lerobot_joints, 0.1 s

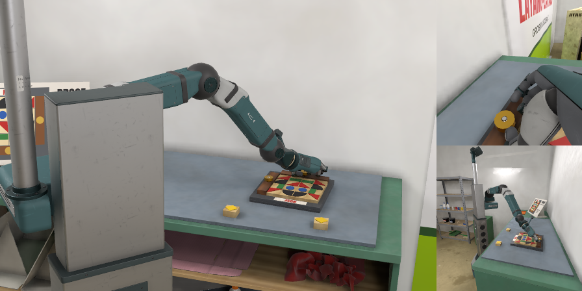R joints 85 75 65 -17 62, 171 -787 53, 58 -47 -66, -64 -77 -1, 21, tips 3 22 107, 17 72 108, 6 43 74. Torso joints 709. Base. Camera -1351 440 821, 82 -47 -33, -50 -87 2
{"j1.pos": 84.6, "j2.pos": 74.5, "j3.pos": 64.6, "j4.pos": -16.6, "j5.pos": 62.4, "grip.pos": 22, "thumb_x.pos": 2.5, "thumb_y.pos": 21.8, "thumb_z.pos": 107.3, "index_x.pos": 16.6, "index_y.pos": 72.3, "index_z.pos": 107.7, "middle_x.pos": 6.3, "middle_y.pos": 43.4, "middle_z.pos": 74.1, "t1.pos": 709.3, "forward.pos": 0.0, "left.pos": 0.0, "turn_left.pos": 0.0}

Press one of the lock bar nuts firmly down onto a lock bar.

{"j1.pos": 84.6, "j2.pos": 74.1, "j3.pos": 67.3, "j4.pos": -23.1, "j5.pos": 65.6, "grip.pos": 23, "thumb_x.pos": 28.5, "thumb_y.pos": 14.8, "thumb_z.pos": 100.3, "index_x.pos": 16.5, "index_y.pos": 72.7, "index_z.pos": 108.3, "middle_x.pos": 6.3, "middle_y.pos": 43.4, "middle_z.pos": 74.2, "t1.pos": 709.6, "forward.pos": 0.1, "left.pos": 0.0, "turn_left.pos": 0.0}
